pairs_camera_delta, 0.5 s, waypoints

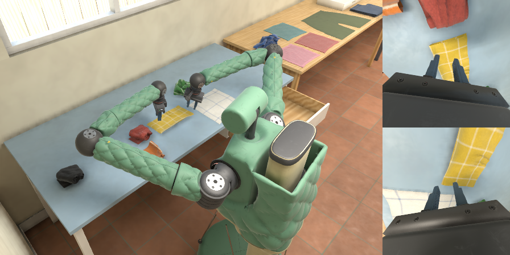R 2 -130 1882, -15 63 76, -94 -33 8, 33. L -190 -65 1788, -7 67 74, -32 -72 62, 33. Base. Camera 2031, -1 -75 -66

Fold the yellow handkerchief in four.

R: position x=-12 y=+6 z=-10 rotation rx=+1.0 ry=-13.2 rz=-17.6 grip=+3 | L: position x=-24 y=-30 z=+35 rotation rx=-4.2 ry=+20.2 rz=+13.8 grip=+3 | base forward=+0 left=+0 turn_left=+0.0
